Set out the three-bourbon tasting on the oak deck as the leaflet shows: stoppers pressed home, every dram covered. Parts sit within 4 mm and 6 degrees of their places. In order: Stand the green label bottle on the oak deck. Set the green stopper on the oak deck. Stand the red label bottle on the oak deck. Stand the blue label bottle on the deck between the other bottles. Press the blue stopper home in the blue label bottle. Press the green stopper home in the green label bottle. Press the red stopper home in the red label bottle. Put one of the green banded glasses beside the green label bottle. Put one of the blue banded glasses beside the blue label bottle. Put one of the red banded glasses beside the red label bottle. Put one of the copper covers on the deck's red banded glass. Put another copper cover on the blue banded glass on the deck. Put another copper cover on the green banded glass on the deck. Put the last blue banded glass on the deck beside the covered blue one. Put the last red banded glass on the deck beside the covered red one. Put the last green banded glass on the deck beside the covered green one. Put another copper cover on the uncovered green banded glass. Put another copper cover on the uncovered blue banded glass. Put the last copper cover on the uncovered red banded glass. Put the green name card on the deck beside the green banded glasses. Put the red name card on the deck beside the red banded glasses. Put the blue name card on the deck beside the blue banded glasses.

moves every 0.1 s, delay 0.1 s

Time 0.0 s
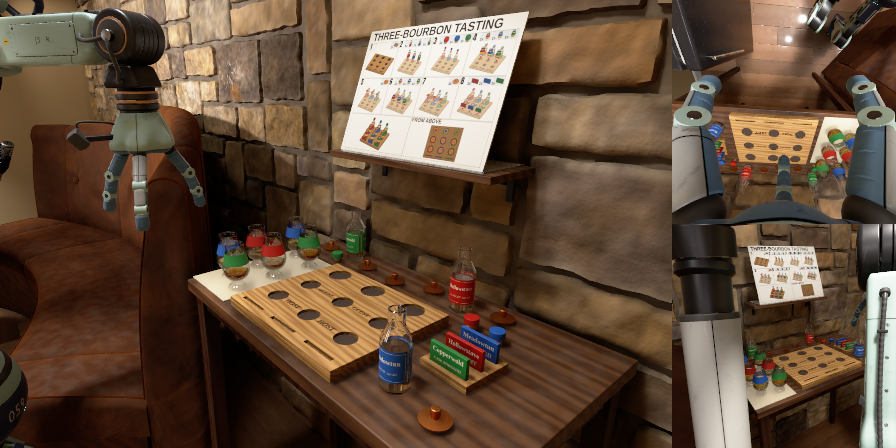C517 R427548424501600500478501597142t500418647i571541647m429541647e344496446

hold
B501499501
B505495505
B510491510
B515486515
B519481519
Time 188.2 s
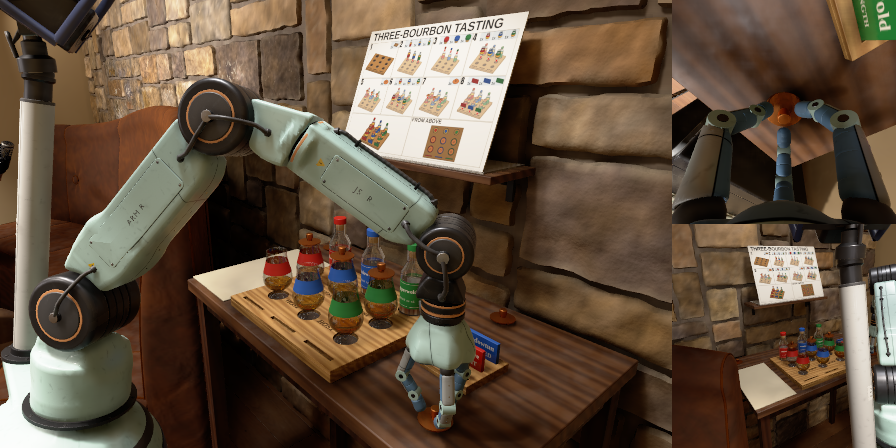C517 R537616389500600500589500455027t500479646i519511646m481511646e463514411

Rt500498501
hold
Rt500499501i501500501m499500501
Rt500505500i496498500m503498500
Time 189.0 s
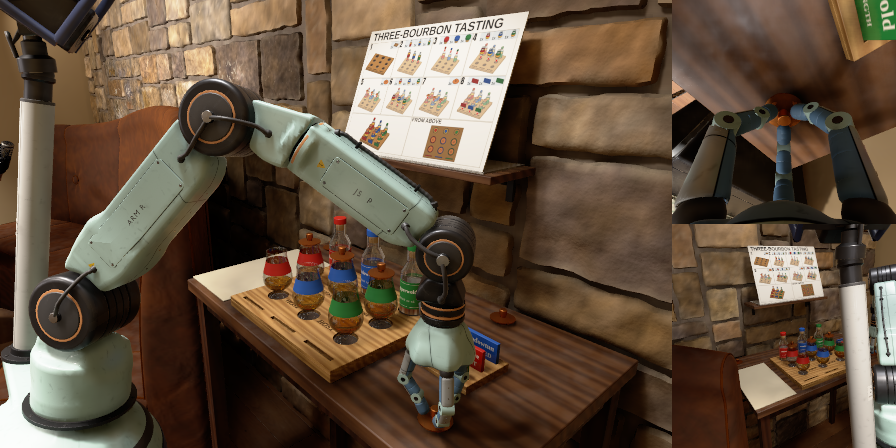C517 R537616389501600500589500455017t500484647i514508647m485509646e463514411

Rt500505500i495497500m504498500
Rt500501499i498499499m501500499
Rt500504497i494497496m505497497
Rt500508495i489494493m510494494
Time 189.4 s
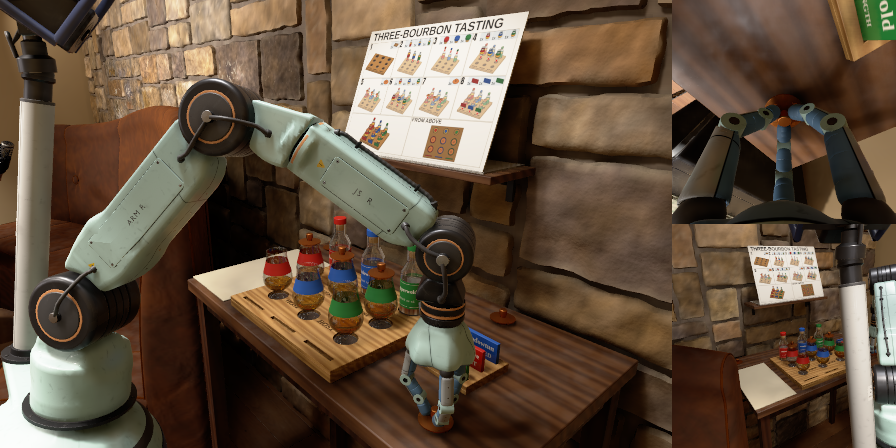C517 R537616390501600500589500455013t500486647i512507647m486508647e463514411

Rt500510495i487493492m513493493
hold
Ri489493494
hold
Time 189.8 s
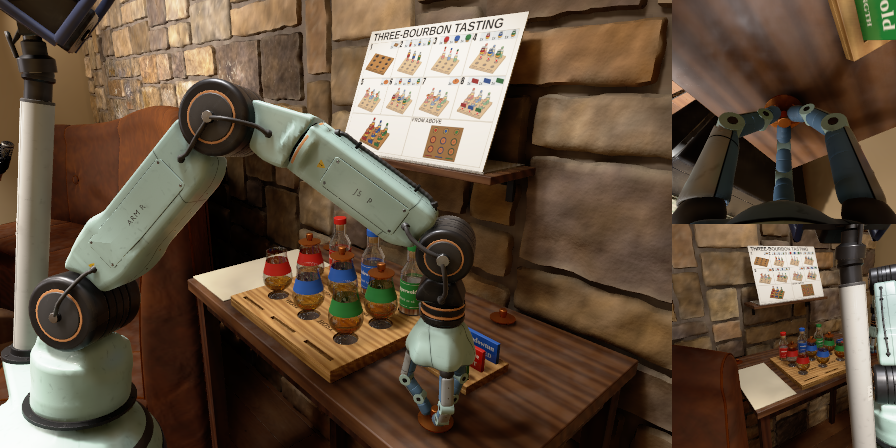C517 R537616389501600500589500455011t500487646i511507646m487507646e463514411

hold
R499493502
R497485505
R491474513
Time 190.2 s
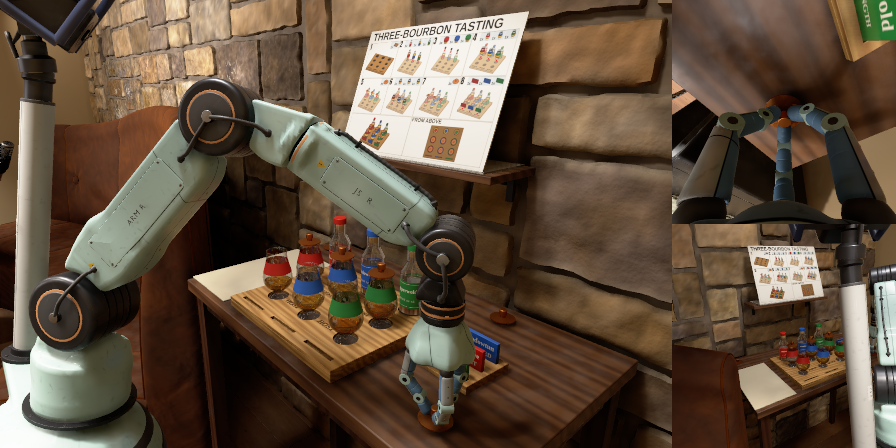C517 R537614390501600500589500455011t500487646i512506646m488507646e461513412

R485466521
R482462527
R480461531
R479462532i488494493
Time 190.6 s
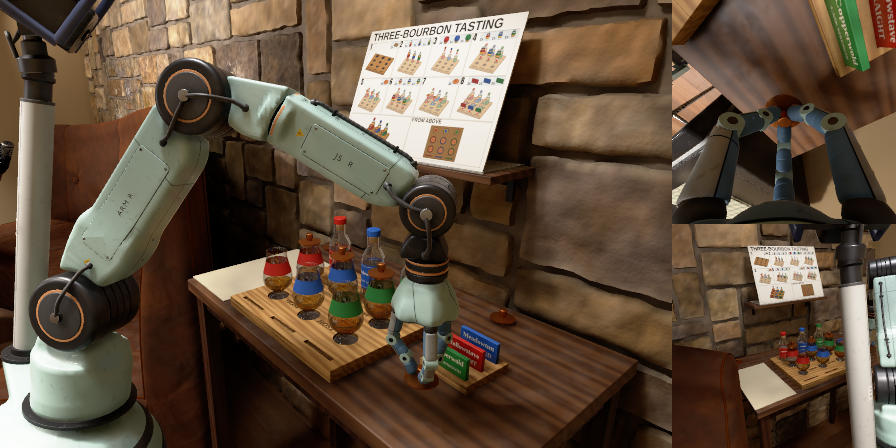C517 R530599400501600500589499455011t500487646i512506646m488507646e449504418

R478464533
R477466535
R476469537
R474477539500501501500
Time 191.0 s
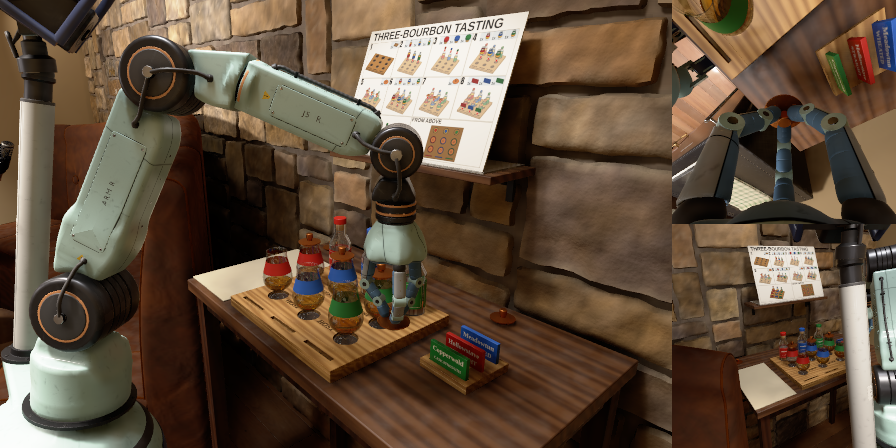C517 R521584415501600500589499455011t500487646i511506646m488507646e435498423

R473484541m511492493
R474493541
R475501539
R482506528
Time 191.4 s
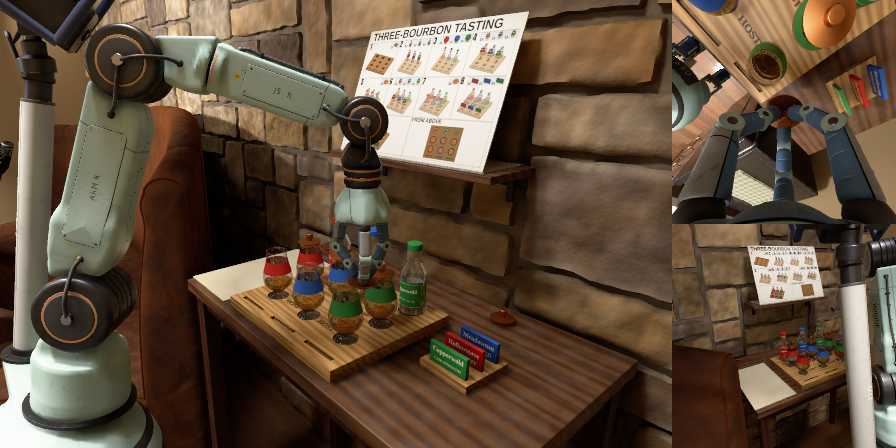C517 R509578433501600499589499454011t500487646i511506646m487507646e423495425

R490508516
R496506507
hold
hold
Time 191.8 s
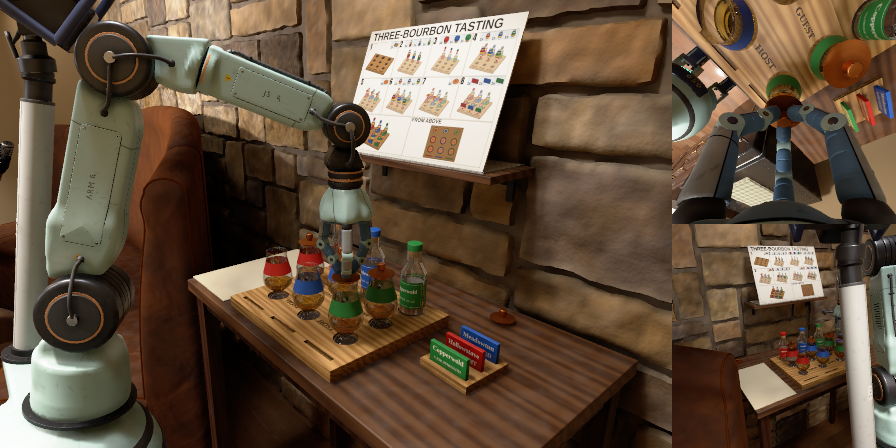C517 R505581439501600500589499454011t500487646i511506646m487507646e422495425

hold
R500501500
R500503500
R500505500499500499500
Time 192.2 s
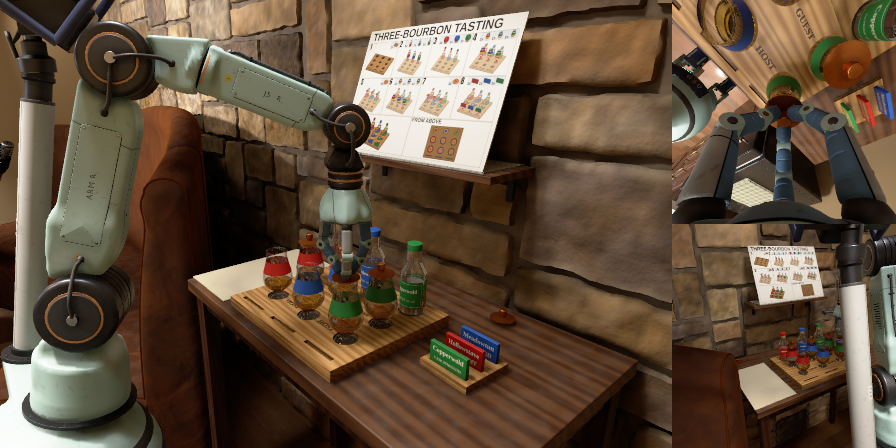C517 R505581439500600500589500454011t500487646i511506646m487507646e422495426

R500506500
R500505500
R500505500
R500505500
